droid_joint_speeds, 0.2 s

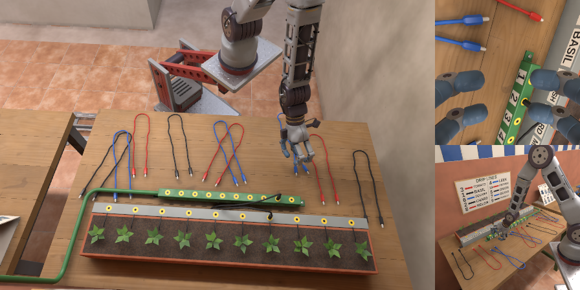R joints 24 28 134 7 -16 -4, 740 -219 111, 49 -25 -83, 74 -38 55, 40, tips 18 -28 131, 18 28 130, -18 28 130, -18 -28 130. Torso joints 450. Base. Camera 810 -716 939, -33 36 -87, 72 69 1

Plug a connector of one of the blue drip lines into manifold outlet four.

[-0.06, 0.07, -0.35, -0.33, 0.93, -0.88, 0.68, 0.000, 0.000, 0.000, 0.000, 0.000, 0.000, 0.000, 0.000, 0.000, 0.000, 0.000, 0.000, 0.000, 0.000, 0.000, 0.00]
